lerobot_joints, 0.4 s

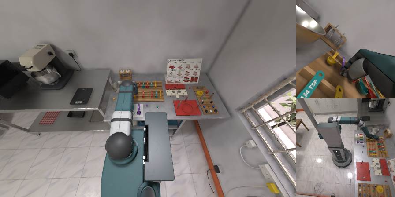R joints 88 84 65 -31 1, 98 -744 32, 2 -42 -91, 1 -91 42, 0, tips 16 41 124, 17 53 125, 6 44 67. Torso joints 779. Base. Head -90 53. Camera -60 98 922, 0 -60 -80, -100 0 0
{"j1.pos": 88.3, "j2.pos": 84.3, "j3.pos": 65.1, "j4.pos": -31.3, "j5.pos": 1.0, "grip.pos": 0, "thumb_x.pos": 16.1, "thumb_y.pos": 41.5, "thumb_z.pos": 123.7, "index_x.pos": 16.7, "index_y.pos": 52.6, "index_z.pos": 125.1, "middle_x.pos": 6.3, "middle_y.pos": 43.7, "middle_z.pos": 66.6, "t1.pos": 778.8, "forward.pos": 0.0, "left.pos": 0.0, "turn_left.pos": 0.0, "pan.pos": -90.1, "tilt.pos": 53.0}

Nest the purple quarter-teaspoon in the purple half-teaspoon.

{"j1.pos": 88.3, "j2.pos": 78.6, "j3.pos": 71.5, "j4.pos": -32.1, "j5.pos": 1.0, "grip.pos": 0, "thumb_x.pos": 18.1, "thumb_y.pos": 52.5, "thumb_z.pos": 119.6, "index_x.pos": 18.6, "index_y.pos": 41.8, "index_z.pos": 120.9, "middle_x.pos": 6.3, "middle_y.pos": 43.7, "middle_z.pos": 66.8, "t1.pos": 778.8, "forward.pos": 0.1, "left.pos": 0.0, "turn_left.pos": 0.0, "pan.pos": -90.1, "tilt.pos": 53.0}
